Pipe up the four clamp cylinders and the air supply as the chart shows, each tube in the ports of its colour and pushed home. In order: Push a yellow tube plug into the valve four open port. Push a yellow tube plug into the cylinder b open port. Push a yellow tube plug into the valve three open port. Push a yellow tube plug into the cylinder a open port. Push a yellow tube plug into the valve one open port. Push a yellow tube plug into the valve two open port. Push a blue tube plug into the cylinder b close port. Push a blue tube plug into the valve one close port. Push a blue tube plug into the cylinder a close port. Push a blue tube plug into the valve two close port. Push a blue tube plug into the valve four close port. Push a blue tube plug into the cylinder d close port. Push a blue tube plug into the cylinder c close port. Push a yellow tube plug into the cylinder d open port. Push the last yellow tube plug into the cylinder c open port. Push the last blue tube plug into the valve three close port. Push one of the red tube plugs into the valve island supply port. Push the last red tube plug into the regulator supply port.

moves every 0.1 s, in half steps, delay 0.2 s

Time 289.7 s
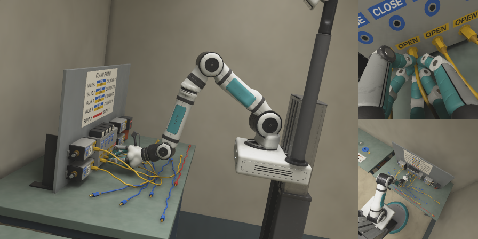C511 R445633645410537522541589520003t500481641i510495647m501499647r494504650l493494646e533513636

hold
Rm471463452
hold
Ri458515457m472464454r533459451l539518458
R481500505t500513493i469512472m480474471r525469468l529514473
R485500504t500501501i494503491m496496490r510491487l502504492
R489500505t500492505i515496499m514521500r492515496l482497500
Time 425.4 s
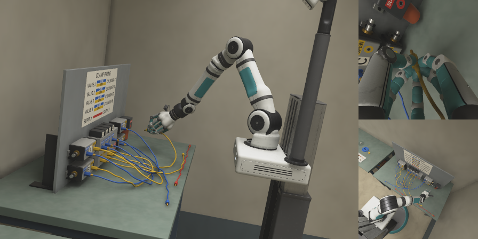C511 R478617734427565521557575466005t500481642i511496646m506504643r495504643l489497646e567494680

R438564461530468525500
R442562478519478518500
R456548491508490508500
R479524498
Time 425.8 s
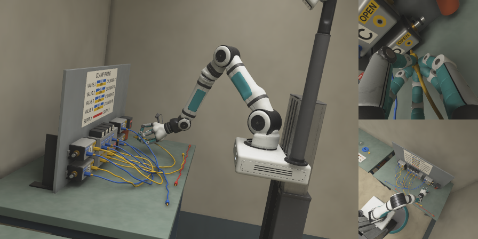C511 R463630726413548512548588493005t500481642i511496646m506504643r495504643l489497646e554507688

hold
R502498499
hold
hold
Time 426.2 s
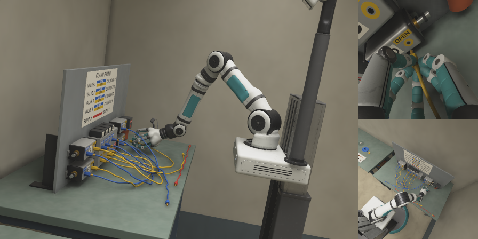C511 R462632726413548512547588494005t500481642i511496646m506504643r495504643l489497646e551511689

R502498499500498500500
hold
hold
R485498500500502500500
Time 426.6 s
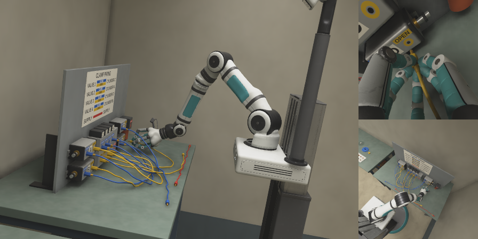C511 R462632726413548512547588494005t500481642i511496646m506504643r495504643l489497646e551511689

R473498501
R475496501
R486496502
R492498502
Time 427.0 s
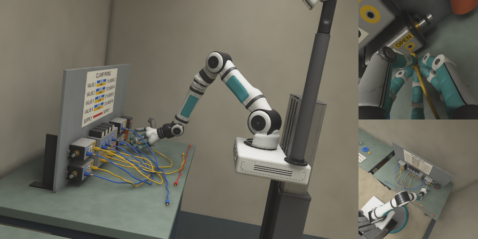C511 R457632727413548512547588494005t500481642i511496646m506504643r495504643l489497646e549512689

R494500502
R494500500
R494498500
hold
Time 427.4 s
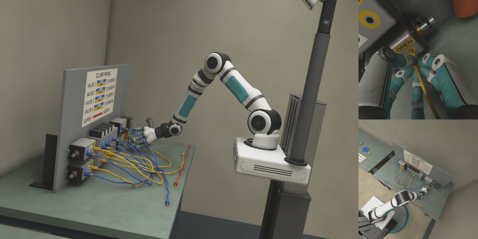C511 R455632727413548512547588494005t500481642i511496646m506504643r495504643l489497646e549513689

hold
hold
R494496502
R490494503
R486494502
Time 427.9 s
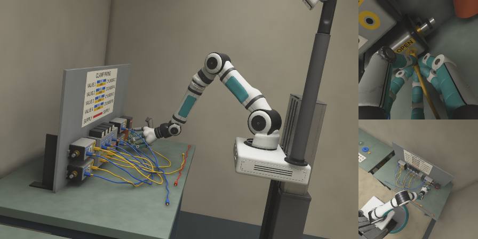C511 R455632727413548512547588494005t500481642i511496646m506504643r495504643l489497646e548513689

R486496502
R484494502
R480494503
R478496504
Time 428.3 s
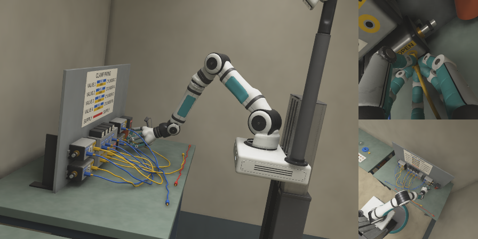C511 R453632727413548512548588493005t500481642i511496646m506504643r495504643l489497646e548514688

R478496504
hold
hold
R484496502t500517490i466511472m481477475r518476475l534510472
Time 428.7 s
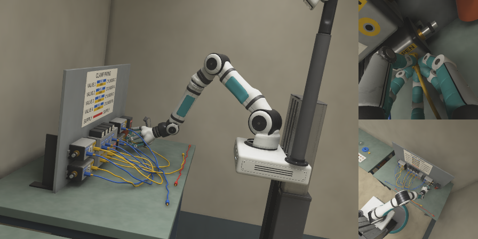C511 R453632727413548512548588493006t500481642i511496646m505504643r495504643l489498646e547514688

R486496502t500506497i487504492m493491493r507491493l513504492
R488496501t500499500i500501500m500499500r501500500l500501500
R488496503501500502500i501500500m500500499r500500499l499500500
Rm500500499r500500499
Rt500499500i500500499l500499499
Rt500497500i501499499m501500499r499500499l499498499
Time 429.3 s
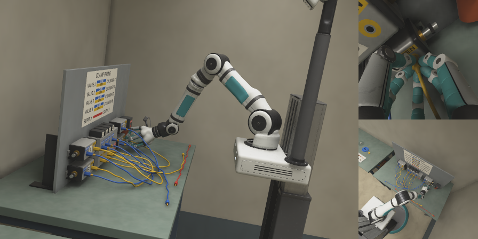C511 R451632728413548512547588493011t500480642i514496647m507507644r493508645l486498647e547514688

Rt500495501i502499499m502501499r498501499l497498499
Rt500495500l498499499
R504496499
R508494498t500497501i501500500
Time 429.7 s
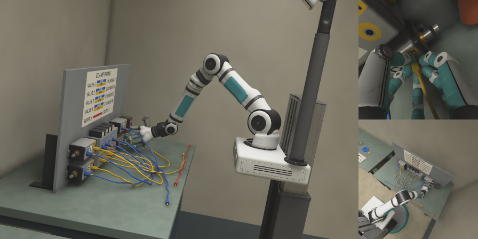C511 R451632728413548512547588493016t500477642i516495646m509508643r492509644l484496646e547514688

R512492497t500498501
R520492497t500501500
R528490495t500503500r501499499
R534482495t500502500i501500500m500502500r500501500l499500500
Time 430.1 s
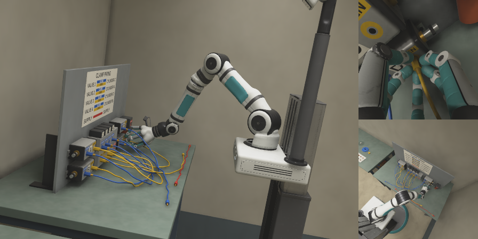C511 R453631728413547512547588493019t500474642i516495646m509509644r491510644l484496646e548513688

R536472494t500498503i505498501m503507502r497506502l496498501
R536458494t500496503i508497500m506512502r493511502l492497500
R536444494t500497503m506513502r493512502l493497501
R542436495500502500500m504507501r496507501
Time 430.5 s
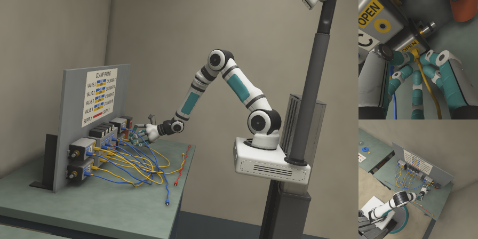C511 R460625726413547513547588493027t500474645i520493646m512515645r488515645l480494646e554507686

R550434495499508498500t500500501m501502501
R565436495497518490500t500501500l499499500
R576440498493530483500t500501500
R587448501487540476500
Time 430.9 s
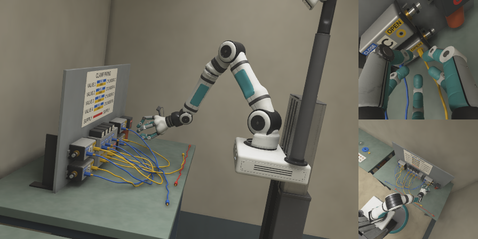C511 R471612726415550518549587490038t500473646i524492646m515522647r484522646l476493647e565494678

R594458503482546474500
R598470509478552473500
R601482512473558470500
R603494513465562470500
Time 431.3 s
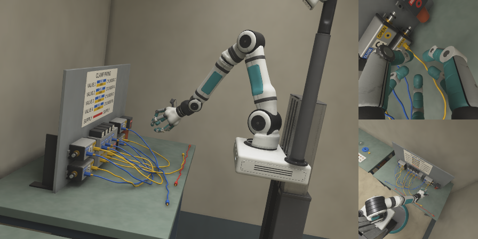C511 R491603727435567536555574462037t500474646i524492646m515521647r484522646l476492647e582482663

R602508516461562471500
R597526521455564471500
R592542525450564470500
R574564521446560469500
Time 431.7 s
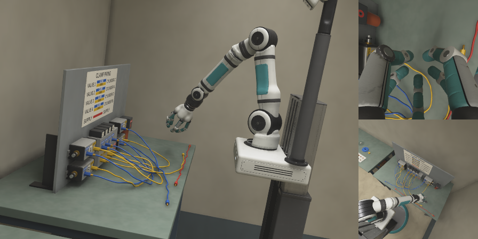C511 R514606730468588536541547422037t500474646i524492646m515521647r484522646l476492647e588480659

R557582518448552471500
R534580511463534477500
R516564506477516485500
R506534500
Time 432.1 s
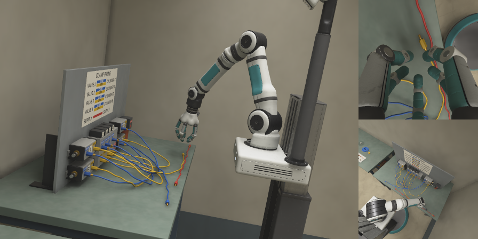C511 R527623733497600508513508401037t500474646i524492646m515521647r484522646l476492647e578487674

R502510499498502499500
hold
hold
Rt500492500i499501500m499499500r501498500l501500500
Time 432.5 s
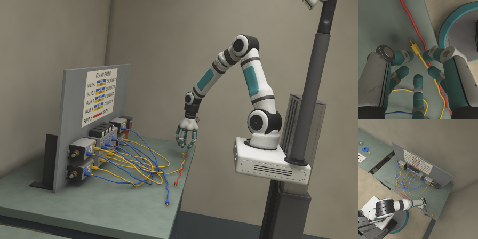C511 R528626733499600505511505401037t500474646i524492646m515521647r484522646l476492647e575489678

hold
hold
hold
hold
hold
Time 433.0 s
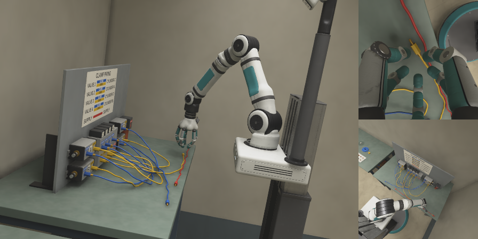C511 R528626733499600505511505401040t500466646i524493646m514520647r485520646l476492647e575489678

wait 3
R500522500496508499500
R500544500493516498500
R498548501493514498500
R500536500496508501500
R502526499
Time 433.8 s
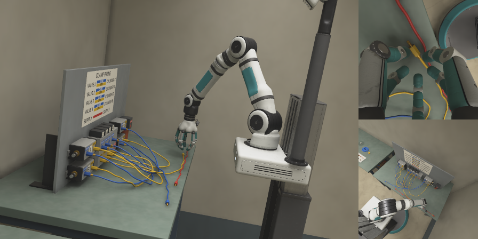C511 R527633733501600501503501400040t500466646i524493646m514520647r485520646l476492647e571493683

R501516498
R496510499500500500500
R492504500
R487502499t500499501
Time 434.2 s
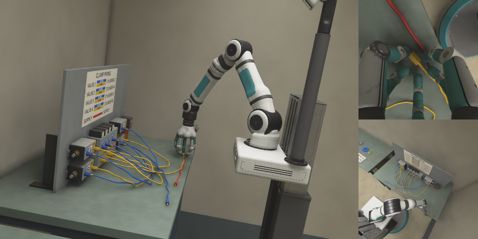C511 R527638733500600500502500400040t500466646i524493646m514520647r485520646l476492647e569496685

R482500496
R481498497
R481498499
R481498499
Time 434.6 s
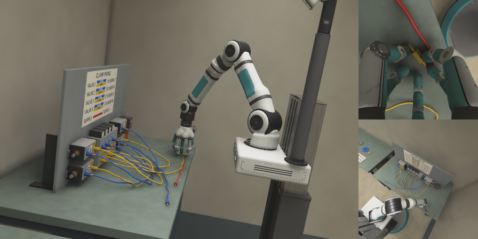C511 R524638733500600500502500400041t500465647i524493646m514520647r485520646l476492647e567497685

R483498498t500501500
R489498499
hold
hold
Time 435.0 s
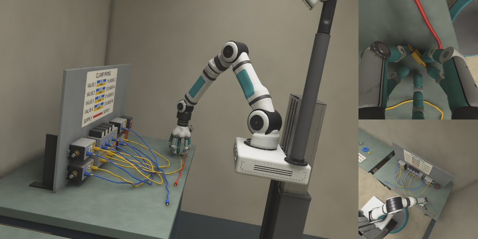C511 R519638733500600500502500400040t500465647i524493646m514520647r485520646l476492647e565498685

hold
R504492499
R506488500502496499500
R513490501506492500500
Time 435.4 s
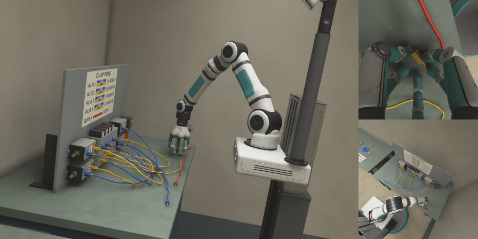C511 R519638733500600500502500400040t500466647i524493646m514520647r485520646l476492647e565498685

R516496500509488502500
R512502499506492500500
R506508498
R502510499
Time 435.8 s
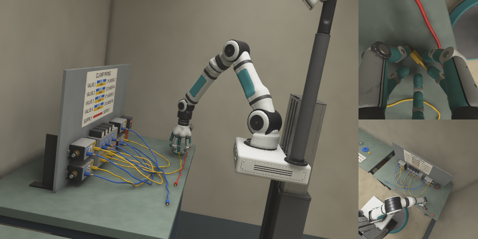C511 R522637733500600505508505400040t500466647i524493646m514520647r485520646l476492647e567496683

R500510500
Rt500499499
hold
hold
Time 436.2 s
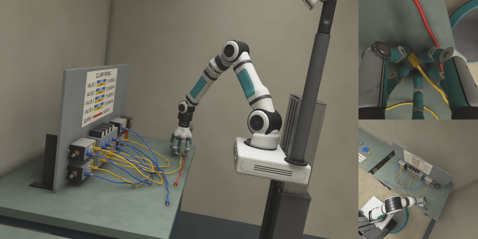C511 R522639734500600505508505400040t500465647i524493646m514520647r485520646l476492647e566497684

Rt500501500
hold
R502494499t500502501
R502488501t500503501
Rt500503501
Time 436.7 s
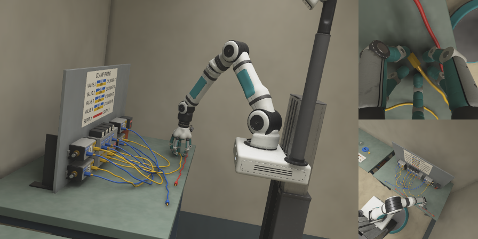C511 R522639734500600505508505400040t500465646i524493646m514520647r485520646l476492647e566497684

R502498501501500502500t500501500
R502504501t500498500
R502508499
Rt500496499
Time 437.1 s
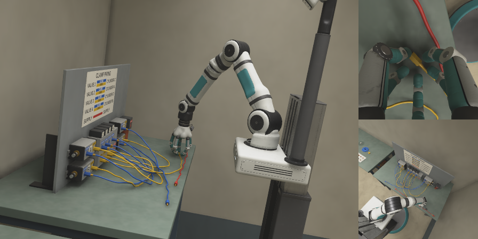C511 R522638734499600505508505400039t500468647i524493646m514520647r485520646l476492647e566496684

Rt500496499
Rt500496499
R502500499
R502498499t500501500
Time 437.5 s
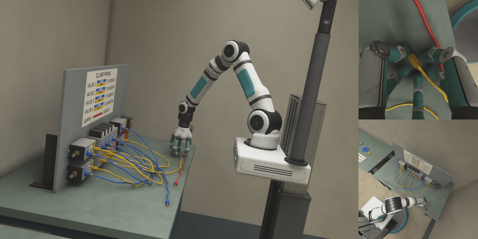C511 R522639734499600505508505400041t500464646i524493646m514520647r485520646l476492647e566497684

R499478498500504500500t500505501
R499452496500506500500t500505502
R499438496498508501500
R499440496498510499500t500500501
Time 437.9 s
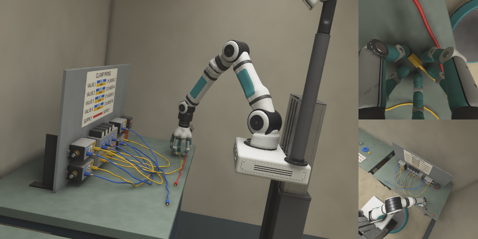C511 R521636734499600505507505400040t500465646i524493646m514520647r485520646l476492647e568494682

R499460498t500498499
Rt500498499
R502496499500500500500
hold
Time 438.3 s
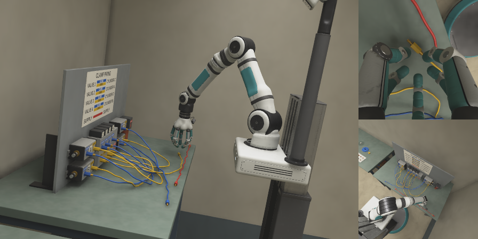C511 R521626733500600504502504400040t500466647i524493646m514520647r485520646l476492647e571491679

hold
R504500499511496501500
R504500501525492501500
R504498499532490504500
